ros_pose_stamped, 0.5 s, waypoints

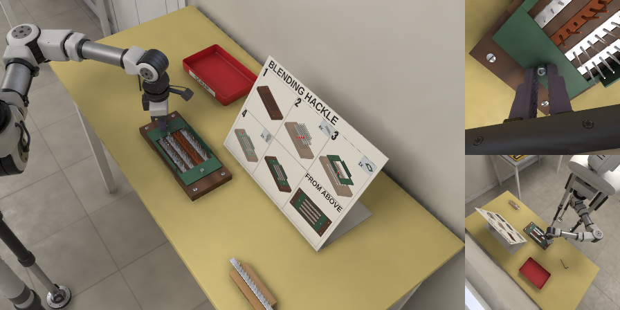R 653 31 43, 0 1 -100, -49 -87 -1, 13. Base. Camera 298 -818 1008, 37 51 -78, 81 -58 0
pose: {position: {x: 0.6532, y: 0.0314, z: 0.0429}, orientation: {x: -0.967, y: 0.255, z: 0.000, w: 0.004}}
gripper: {position: 0.0128}
base: {forward: 0.0000, left: 0.0000, turn_left: 0.000}

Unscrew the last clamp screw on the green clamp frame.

pose: {position: {x: 0.6653, y: 0.0246, z: 0.0427}, orientation: {x: -0.967, y: 0.255, z: 0.002, w: 0.003}}
base: {forward: 0.0000, left: -0.0001, turn_left: 0.000}
